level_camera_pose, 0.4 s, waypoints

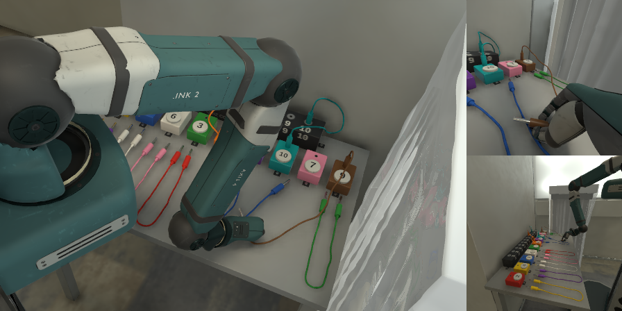R 112 918 596, 7 84 54, 100 -5 -5, 4, tips 15 33 124, 15 61 126, 6 43 71. Base. Camera 1653, 7 75 66, 100 -9 0
R528729399507584554600495495004t500500500i500500500m500500500 B500500500

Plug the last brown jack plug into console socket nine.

R528730398517570569598494481004i500498500
